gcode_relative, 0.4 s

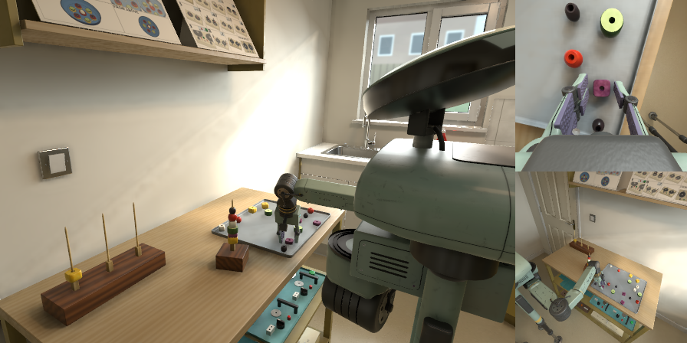R 569 -412 29, 9 -36 -93, -97 -24 0, 43. Base. Camera 128 550 574, 50 -82 -27, -85 -52 1

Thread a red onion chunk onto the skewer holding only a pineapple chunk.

G91 G1 X0.0 Y-0.1 Z-0.3 A0.0 B0.0 C0.0 S26.6
